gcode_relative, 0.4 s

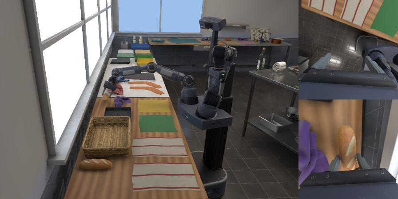R 749 -402 77, 38 -9 -92, 90 -19 39, 53. L 209 441 394, 0 0 -100, 0 -100 0, 110. Base. Camera 1025 1644 905, -29 -87 -39, -95 31 2

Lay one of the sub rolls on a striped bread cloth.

T1 G91 G1 X-0.1 Y0.4 Z0.8 A-0.5 B-0.2 C0.0 S50.4
